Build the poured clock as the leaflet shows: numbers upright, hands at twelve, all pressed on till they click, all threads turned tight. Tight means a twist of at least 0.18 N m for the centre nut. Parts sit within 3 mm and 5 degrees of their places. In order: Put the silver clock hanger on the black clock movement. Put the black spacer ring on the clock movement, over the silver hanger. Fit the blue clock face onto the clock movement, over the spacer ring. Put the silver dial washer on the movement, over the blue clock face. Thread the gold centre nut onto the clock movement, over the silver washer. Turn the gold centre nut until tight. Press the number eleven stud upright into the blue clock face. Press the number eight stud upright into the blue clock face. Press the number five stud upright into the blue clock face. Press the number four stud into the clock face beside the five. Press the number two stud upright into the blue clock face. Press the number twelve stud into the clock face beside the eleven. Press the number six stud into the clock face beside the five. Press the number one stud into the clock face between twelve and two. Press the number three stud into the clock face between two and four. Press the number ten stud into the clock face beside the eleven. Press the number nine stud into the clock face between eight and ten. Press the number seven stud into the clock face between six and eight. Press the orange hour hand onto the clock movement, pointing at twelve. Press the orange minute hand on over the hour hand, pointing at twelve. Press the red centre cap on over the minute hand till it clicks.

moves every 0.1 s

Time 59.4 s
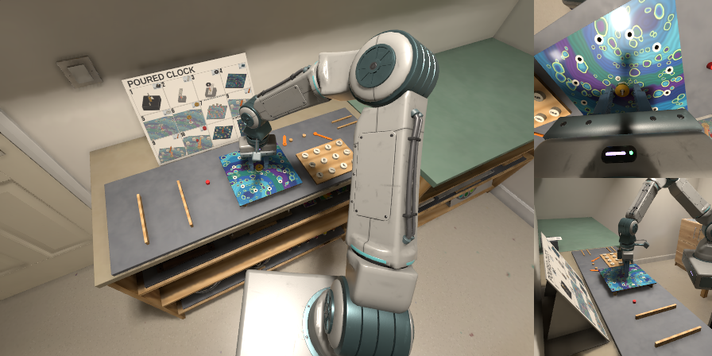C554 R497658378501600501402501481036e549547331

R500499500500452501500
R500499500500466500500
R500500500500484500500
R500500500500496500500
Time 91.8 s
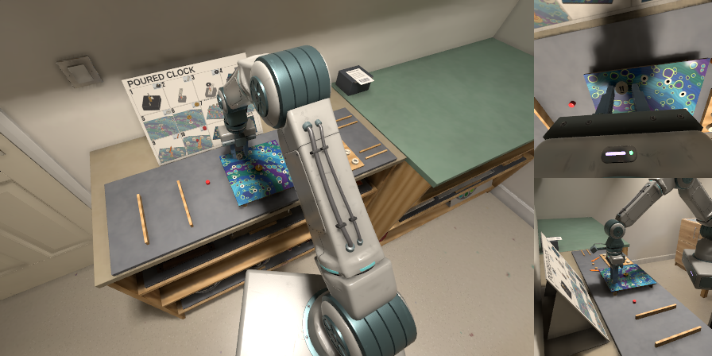C554 R481655392499600501594500534031e512548325

R538486502
R552496504
R557500504
R557501503499501499503
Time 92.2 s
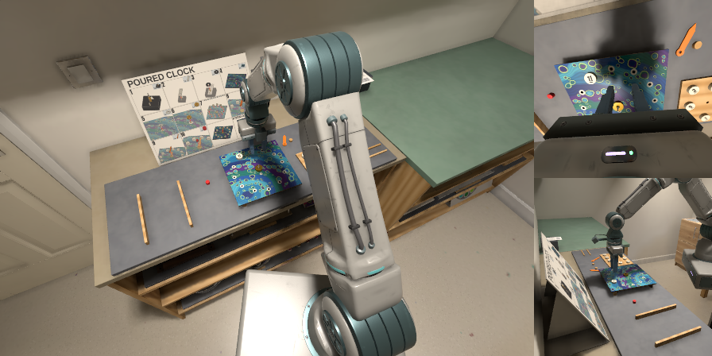C554 R499652393499600501594500534031e521543324

R557501503
R557501503500500500500
R557501503e524497501
R556501503
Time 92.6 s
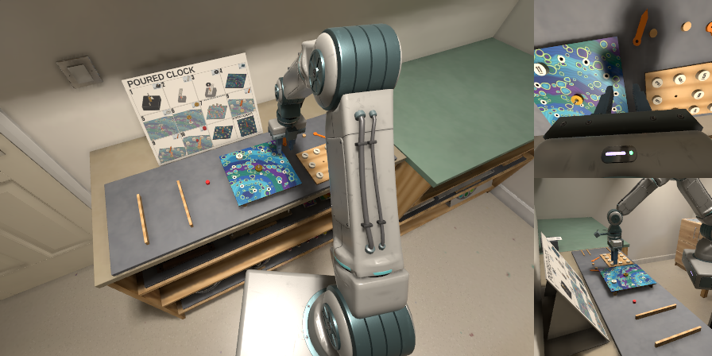C554 R522652394499600501594500533034e532541325

R556502504
R557502504
R557502503
R556501503
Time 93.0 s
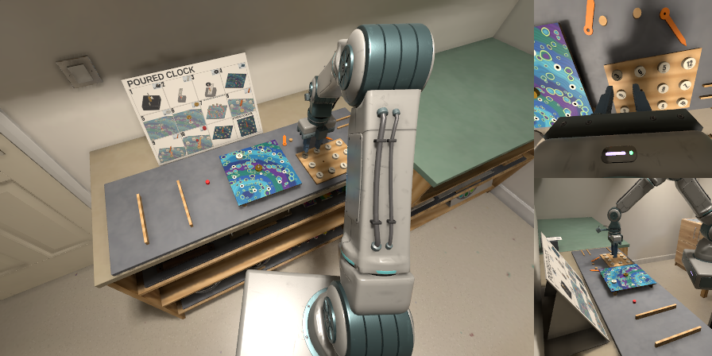C554 R543653395499600501594500533034e543541326

R556502503499500500500
R549506503
R534513502
R517514501
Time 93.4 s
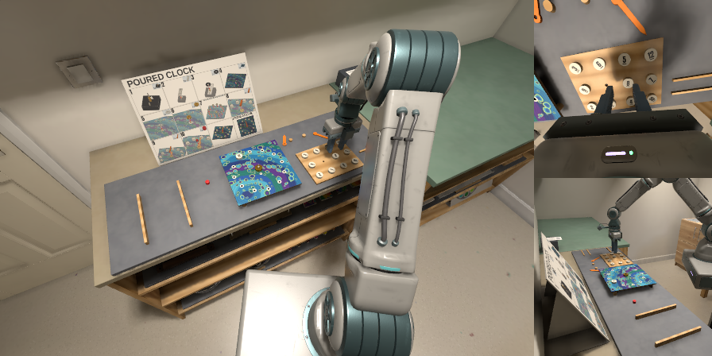C554 R565655396499600500594501533034e552544328

R506508500
hold
R500499500
hold
hold
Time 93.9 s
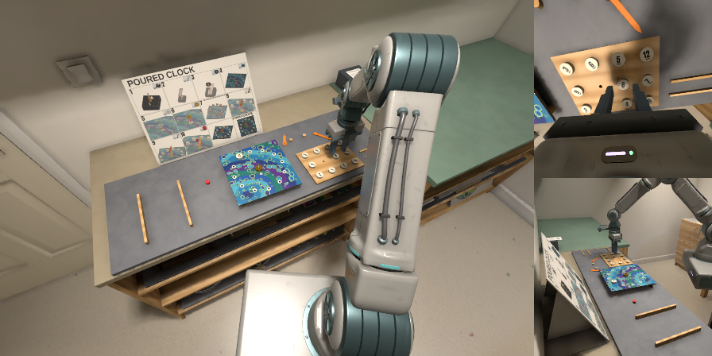C554 R567657396500600500594500533034e553545329

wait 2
R500509500
R500516500
R500517500
R500511500
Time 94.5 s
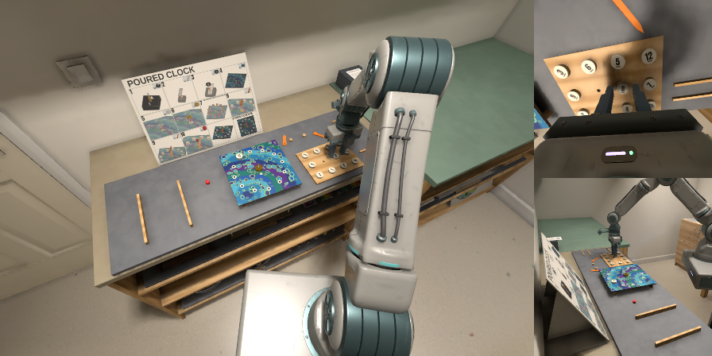C554 R567661397500600500594500533034e554547331

R500506500
hold
hold
R500499499500500499481
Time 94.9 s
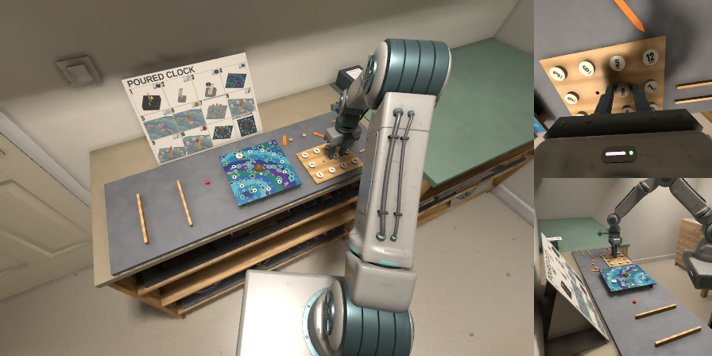C554 R567664397500600500594500533034e554548332

hold
R500500500500500500500
hold
hold
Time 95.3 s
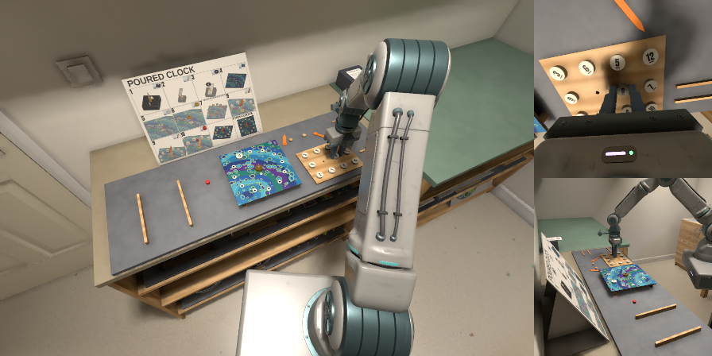C554 R567663397500600500594500533022e554548332

hold
R500487500500500500504
R497475499
R484471493500499500500
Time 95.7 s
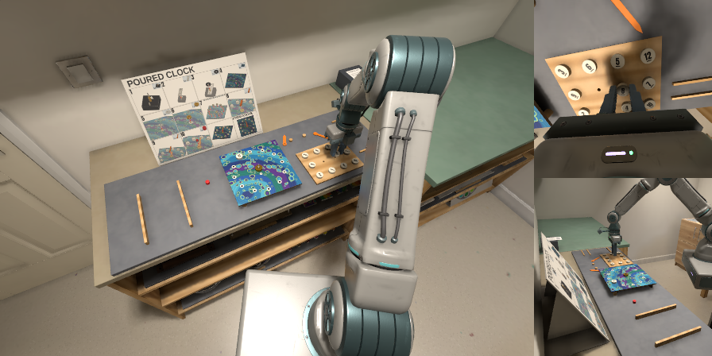C554 R567659396500600500594500533022e553546330

R468478486500498500500
R457486482500496500500
R452493480500496500500
R451497479500496500500
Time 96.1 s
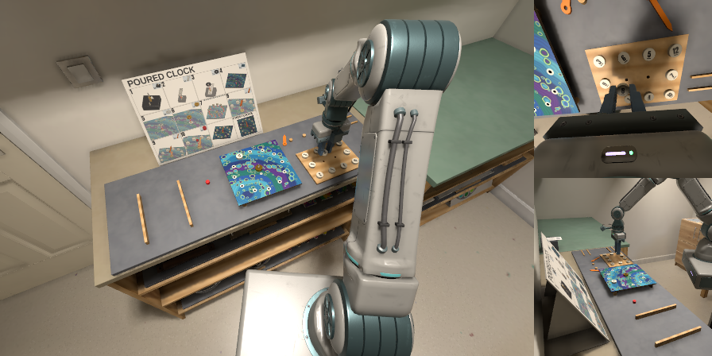C554 R551652390500600500593500537022e546538323

R451498479500496500500
R451497478500496500500
R452498478499496500500
R451498479499496500500
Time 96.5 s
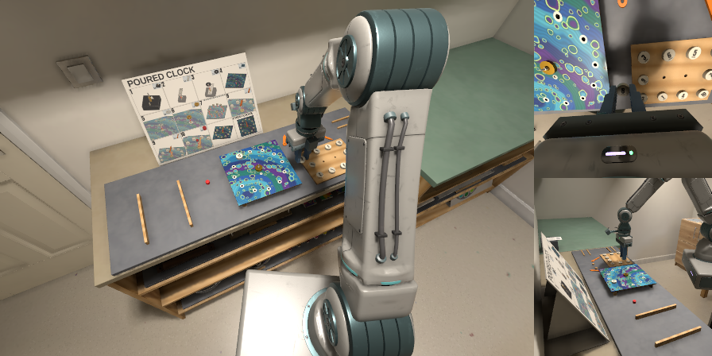C554 R531651381500600500591500542022e537534317

R451498479500496500500
R451497479500496500500
R451497478500497500500
R451497479500497501500
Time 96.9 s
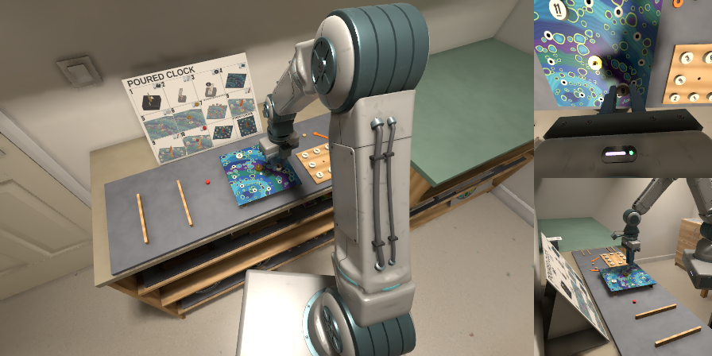C554 R510650373501600500588499547022e528532312

R452498479500496501500
R456498480499496500500
R460498483499497500500
R467499486500498500500
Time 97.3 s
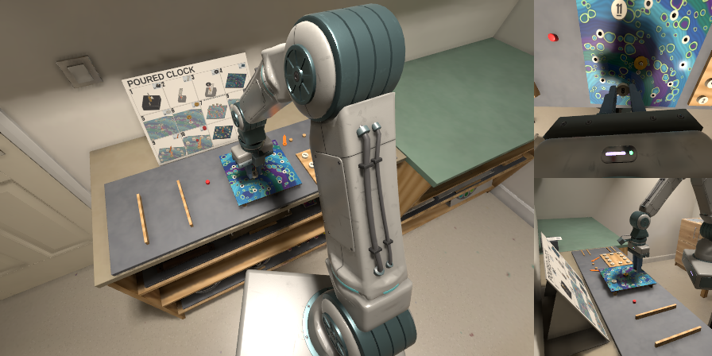C554 R492649365500600500586500551022e521531309

R476499489500498500500
R484499493
R490499496500499501500
hold
